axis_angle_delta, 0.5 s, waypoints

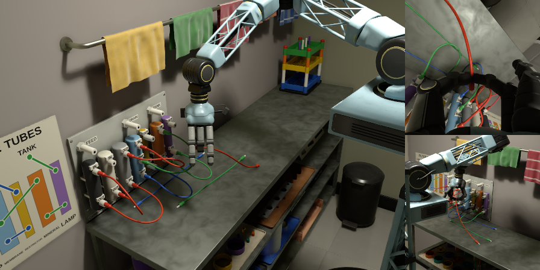R 577 354 217, -5 9 -100, -72 69 9, 0, tips 0 -14 158, 30 95 176, 0 9 160, -30 95 176. Base. Camera -221 1161 867, 62 -64 -46, -73 -68 -4

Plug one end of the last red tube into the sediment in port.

position: 3.9 18.2 3.2; rotation: 0.08 -0.01 -1.00 25.7; thumb: 0.0 0.7 -0.4; index: 0.0 0.0 0.0; middle: 0.0 -1.2 -0.7; ring: 0.0 0.0 -0.1
